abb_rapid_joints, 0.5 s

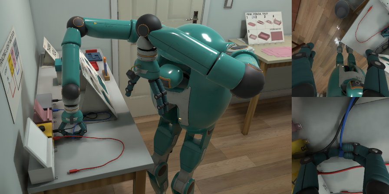R joints 100 57 -123 95 96 -44 -90, 473 -274 1, 5 -4 -100, -79 60 -6, 6, tips 0 -11 127, 12 10 129, -12 13 129. L joints 99 49 -53 98 -77 110 -16, 426 104 334, 0 0 -100, 0 -100 0, 126, tips 0 75 145, 12 -74 147, -12 -74 147. Torso joints 482. Base. Camera 963 552 757, -66 -55 -51, -66 75 4
T_ROB_R: MoveAbsJ [99.8,57.4,-123.0,95.1,96.4,-44.3,-89.9], vmax, fine, tool0;
T_ROB_R: g_MoveTo 5.7;
T_ROB_R: Set_thumb [0.0,-11.1,127.3];
T_ROB_R: Set_index [11.5,10.5,128.5];
T_ROB_R: Set_middle [-11.5,12.9,129.2];
T_ROB_L: MoveAbsJ [98.8,49.3,-53.4,98.0,-77.2,110.2,-16.3], vmax, fine, tool0;
T_ROB_L: g_MoveTo 126.1;
T_ROB_L: Set_thumb [0.0,75.1,145.4];
T_ROB_L: Set_index [11.5,-74.1,146.5];
T_ROB_L: Set_middle [-11.5,-74.1,146.5];
Set_torso [482.2];
Set_base [0.0,0.0,0.0];

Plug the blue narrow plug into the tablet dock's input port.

T_ROB_R: MoveAbsJ [99.7,57.4,-123.0,95.1,96.4,-44.2,-90.0], vmax, fine, tool0;
T_ROB_R: g_MoveTo 0.0;
T_ROB_R: Set_thumb [0.0,0.0,121.3];
T_ROB_R: Set_index [11.5,1.4,124.8];
T_ROB_R: Set_middle [-11.5,1.4,124.4];
Set_base [0.2,-0.1,0.0];
